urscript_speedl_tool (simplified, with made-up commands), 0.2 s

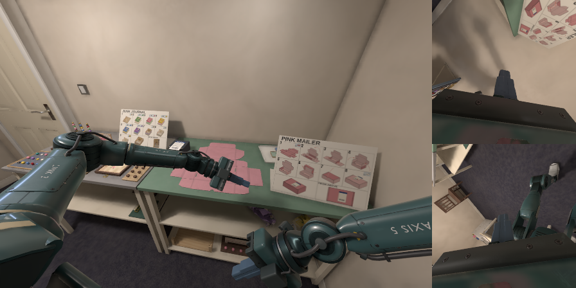R 52 430 143, -68 73 1, 68 64 -37, 0. L 107 384 380, 92 37 -17, 39 -69 61, 0. Base. Head 21 30. Camera 607, 0 50 87, 100 0 0

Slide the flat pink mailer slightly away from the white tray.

right: speedl(in_tool([0.047, 0.109, 0.007, -0.38, 0.27, -0.22]), a=5)
right: rq_move(255)
left: speedl(in_tool([-0.016, -0.080, 0.064, 0.45, 0.02, 0.27]), a=5)
left: rq_move(255)
set_base([0.000, 0.000, 0.00])
set_head([0.00, 0.00])
